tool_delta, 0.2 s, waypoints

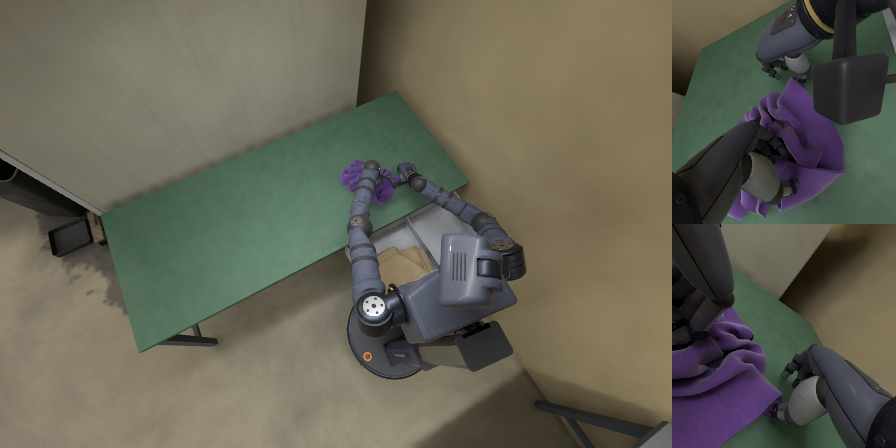R 340 1338 823, -5 97 25, -18 -26 95, 22, tips 15 21 125, 15 72 126, 6 43 75, -10 40 66, -21 39 60. L 194 1318 731, -15 94 -29, -45 -33 -83, 22, tips 15 -21 124, 15 -72 126, 6 -43 74, -10 -40 66, -21 -39 60. Base. Camera 2183, 1 92 38, 100 -1 0

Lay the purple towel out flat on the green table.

R500501499500500500499t500500500i500500500m500500500r499500500l501499500 L500499499500500500501t500500500i500500500m500500500r499500500l500501500 B500500500
